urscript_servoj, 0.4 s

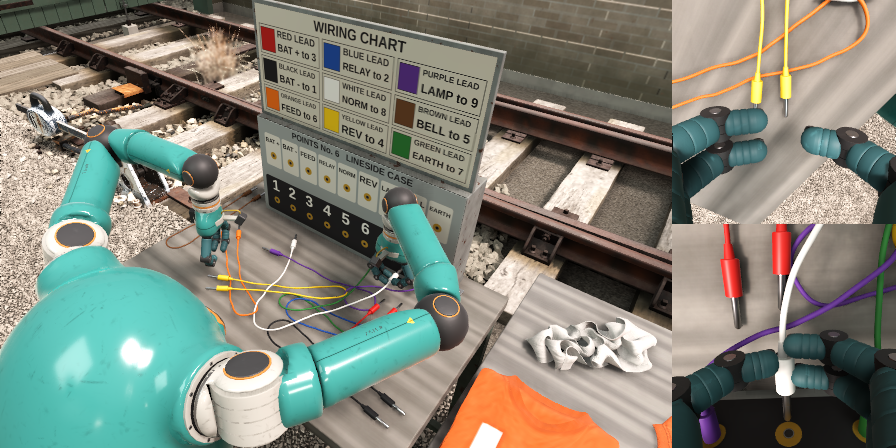R joints 99 51 -62 82 86 -96 -39, 578 -160 898, 0 0 -100, 0 100 0, 4, tips 0 -12 129, 12 8 130, -12 11 131. L joints 104 76 -59 138 -73 94 -60, 334 176 965, 0 1 -100, -85 -53 -1, 21, tips 0 20 129, 12 -19 131, -12 -19 131. Torso joints 414. Base. Camera -142 -547 1705, 62 48 -62, 62 -79 1
servoj([1.7218, 0.8974, -1.0824, 1.4226, 1.5056, -1.6787, -0.6819]) # right
rq_move(247) # right
set_thumb([0.000, -0.012, 0.129]) # right
set_index([0.012, 0.008, 0.130]) # right
set_middle([-0.012, 0.011, 0.131]) # right
servoj([1.8208, 1.3295, -1.0338, 2.4130, -1.2773, 1.6323, -1.0518]) # left
rq_move(212) # left
set_thumb([0.000, 0.020, 0.129]) # left
set_index([0.012, -0.019, 0.131]) # left
set_middle([-0.012, -0.019, 0.131]) # left
set_torso([0.414])
set_base([0.000, 0.000, 0.0000])

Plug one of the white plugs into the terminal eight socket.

servoj([1.7281, 0.8897, -1.0834, 1.4042, 1.5037, -1.6804, -0.6919]) # right
rq_move(255) # right
set_thumb([0.000, 0.012, 0.110]) # right
set_index([0.012, -0.012, 0.116]) # right
set_middle([-0.012, -0.010, 0.116]) # right
servoj([1.8211, 1.3294, -1.0338, 2.4130, -1.2770, 1.6323, -1.0507]) # left
set_base([0.000, 0.000, 0.0003])
